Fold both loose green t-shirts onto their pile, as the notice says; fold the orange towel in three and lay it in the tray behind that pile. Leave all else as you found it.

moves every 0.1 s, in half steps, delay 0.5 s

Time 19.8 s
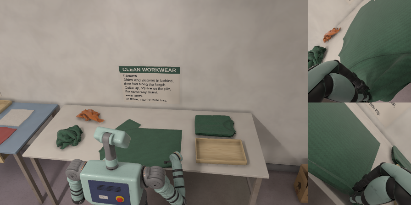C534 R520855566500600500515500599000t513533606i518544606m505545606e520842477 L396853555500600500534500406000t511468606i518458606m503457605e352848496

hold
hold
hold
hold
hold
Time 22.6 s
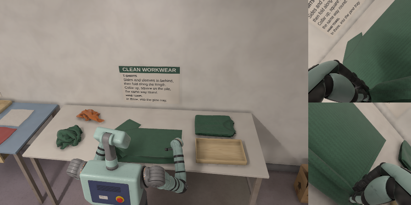C534 R522847579497598479515522596000t513533606i518544606m505545606e524834501 L402827595498600495490495401000t512468606i518457606m503458605e369836535

R501502516492500502500 L505522550500516498500
R501504514492500502500 L505528548500516498500
R501504514494500502500 L505530546500516500500
R501506514494500500500 L504534544500514500500
R501508514494500500500 L504538542500514500500
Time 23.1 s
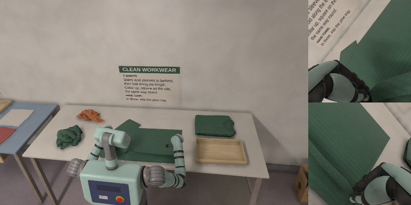C534 R523847585495595470515531594000t513533606i518544606m505545606e523830510 L405830613497600494470493405000t512468606i518457606m503458605e360826547

R501508512494500502500 L504540538502512500500
R501508510496500502500 L504542536502512500500
R501508510496500500500 L504544532502512500500
R502506508496500500500 L501542526502510500500
R498502504 L499524516
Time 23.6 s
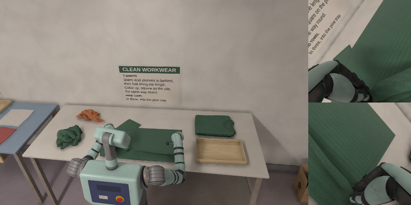C534 R523850589495593463514538591000t513533606i518544606m505545606e522826516 L407839626496600492457491410000t512468606i518458606m503458605e361821552

R498498500 L498508504
hold
hold
hold
hold
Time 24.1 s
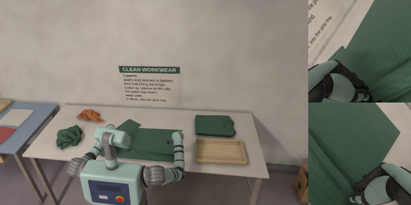C534 R524853592494591459514542590000t513533606i518544606m505545606e521824519 L408850635495600493449491415000t512468606i518458606m503458605e364818554

hold
hold
hold
hold
hold
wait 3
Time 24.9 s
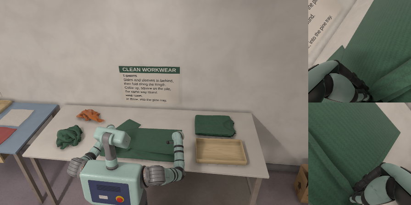C534 R524853592494591459514541590000t513533606i518544606m505545606e521824519 L408850635495600493449492414000t512468606i518458606m503458605e364818554

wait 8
R498496496 L500496496
R496496494 L498496494 B502500500
R496496492 L497496490 B504500500
R496498492 L497498490 B504500500
R497498488 L499498490 B505500500
R497496484 L497496486 B507499500
R497496484 L495496482 B508499500
R497498482498500500500 L497498482 B508500500
R495498480 L497498480 B509500500
R493496478 L493496478 B510499500
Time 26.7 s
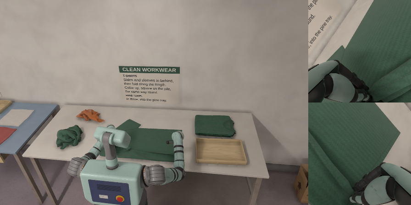C534 R524853592494591459514541590000t513533606i518544606m505545606e522825519 L408850634495600493449492414000t512468606i518458606m503458605e363819554

R493496478 L493496476 B511499500
R495496476 L495498476498500500500 B512500500
R495496474 L495498474 B513500500
R494498472e495514484 L493498474 B514499500
R492498471 L492498471 B514499500
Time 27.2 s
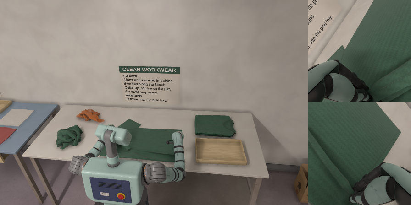C534 R524853592494591459514542590000t513533606i518544606m505545606e523828520 L408850634495600494449492414000t512468606i518458606m503458605e361823556

R494498470 L494496470 B515499500
R494496468 L494496468 B515499500
R494496468 L492498468 B516500500
R492496468 L492498468 B516500500
R492496469 L492498468 B516499500
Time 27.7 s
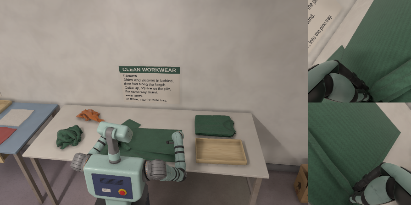C534 R524853592494591459514542590000t513533606i518544606m505545606e524832522 L408850634495600493449492414000t512468606i518458606m503458605e360827559

R492498468 L494498466 B517499500
R494498466 L494496466 B517499500
R494498466e499510476 L494498468 B517499499
R494498466e497510476 L492498466 B517499499
R492496468 L492498466 B517499500
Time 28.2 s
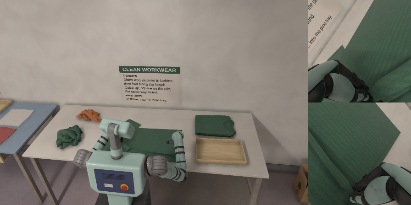C534 R523853592494591459514542590000t513533606i518544606m505545606e527835523 L408850634496600493449492414000t512468606i518458606m503458605e358831562

R492496468 L492496468 B516500500
R494498466 L492496468 B516500500
R492496466 L492498466 B516499500
R492496469 L494498468 B516499500
R494498470e499504478 L496498470 B515499500
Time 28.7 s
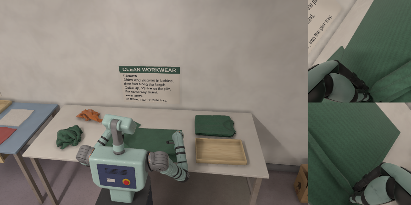C534 R524853592494591459514542590000t513533606i518544606m505545606e529837524 L408850634495600493449492414000t512468606i518457606m503458605e356833565

R494498472e499506478 L494496472e497510480 B515499500
R494498472e503502478 L492496471 B514499500
R495498474e505502478 L494498472 B513500500
R495496474e505500480 L495498474 B513500500
R493496476 L493498476 B512499500
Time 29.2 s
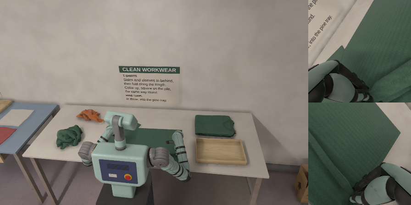C534 R524853592494591459514542590000t513533606i518544606m505545606e534838526 L408850635495600493449492414000t512468606i518457606m503458605e354836568

R493498478 L493498478 B511499500
R495498478 L497496478 B510500500
R497496480 L497498480 B509500500
R495496484 L495498484 B508499500
R495498486 L495496486 B508499500
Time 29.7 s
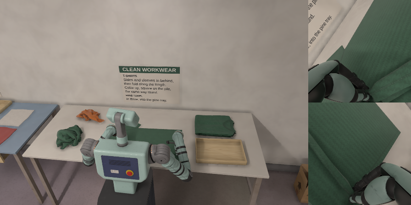C534 R524853592494591459514542590000t513533606i518544606m505545606e536838526 L408850635495600493449492414000t512468606i518457606m503458605e354839570

R499498486 L497496486 B507500500
R499498488 L497498490 B505500500
R497496490 L496498492 B504500500
L498496492
R498498496 L498496494 B502500500
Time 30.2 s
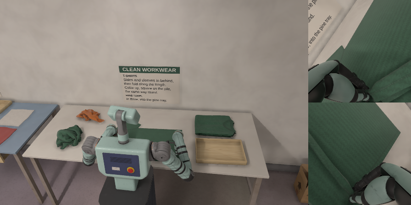C534 R524853592494591459514542590000t513533606i518544606m505545606e538838527 L408850635495600493449492414000t512468606i518457606m503458605e354839571

hold
hold
hold
hold
hold
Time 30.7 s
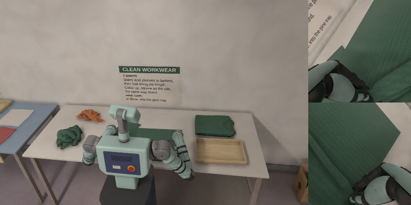C534 R524853593494591458514542590000t513533606i518544606m505545606e539838527 L408850635495600493449492414000t512468606i518457606m503458605e353840572

hold
hold
hold
hold
hold
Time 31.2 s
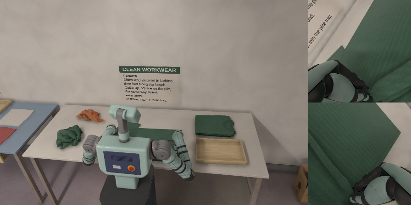C534 R524853593494591458514542590000t513533606i518544606m505545606e539838527 L408850635495600493449491414000t512468606i518457606m503458605e353840573

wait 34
R500498504492500502500e529480514 L500500502488500507500
R500500508484500503500e557458527 L502502504477500515500
R501500510482500503500e560448533 L502500506473500517500
R501498510482500503500e552448535 L502500506471500516500
R502496508482500505500e544450536 L502500506471500516500
R500498506482502505500e536454536 L500500506473500517500
R500498508482502503500 L500500506473500517500e499454558
R501498510482500503500 L500502506473500517500e491444562
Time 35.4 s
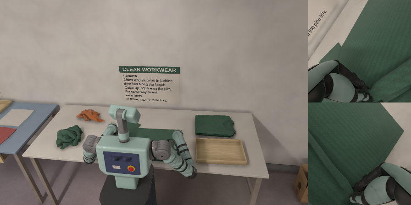C534 R524853593493588453514548587000t513533606i518544606m505545606e545833530 L408850635490598484450481416000t512468606i518457606m503458605e355838578

R500498508482500505500 L500502506473500517500e493440560
R500500508482500505500e510472537 L500502506473500517500e501442556
R499498510482500503500e512466539 L500502506473498517500e509442551
R502498508482500503500 L500502504473498517500
R500500508482500503500 L500502504473500515500
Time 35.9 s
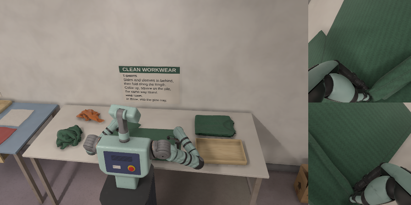C534 R524853596490578438513563576000t513533606i518544606m505545606e556820540 L408851636475588459455452425000t512467606i518457606m503458605e357829593

R500500506482500503500 L500502504475500515500e528462534
R500498504 L500500502485500509500
L498496500
hold
hold
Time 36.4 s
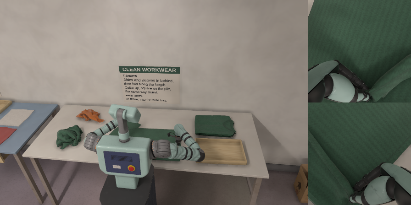C534 R525854598488563423510578562000t513533605i518545606m505545606e559812551 L408853638461566436466425443000t512467606i518457606m503458605e359811609

hold
hold
hold
hold
hold
